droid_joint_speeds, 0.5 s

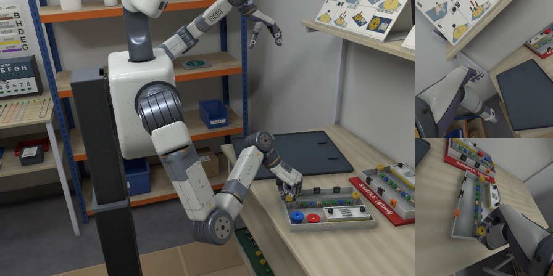R joints 13 16 -37 116 -15 -105 66, 468 -149 53, -1 -1 -100, 83 -56 0, 10, tips 12 29 124, 17 62 125, 6 45 69, -10 42 62, -21 40 56. L joints 96 57 -58 103 75 -98 40, 551 297 464, 0 0 -100, -100 0 0, 96, tips 15 12 123, 21 -106 124, 4 -106 125, -13 -107 122, -28 -104 102. Torso joints 765. Base. Camera -9 -1138 814, 19 88 -44, 97 -23 -6

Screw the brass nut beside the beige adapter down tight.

[0.00, 0.00, 0.00, 0.00, 0.00, 0.00, 0.00, 0.83, -0.013, -0.029, 0.006, 0.005, 0.028, 0.005, 0.000, 0.000, 0.000, 0.000, 0.000, 0.000, 0.000, 0.000, 0.000, 0.00, 0.00, 0.00, 0.00, 0.00, 0.00, 0.00, 0.00, 0.000, 0.000, 0.000, 0.000, 0.000, 0.000, 0.000, 0.000, 0.000, 0.000, 0.000, 0.000, 0.000, 0.000, 0.000, 0.000, 0.000, 0.000, 0.000]
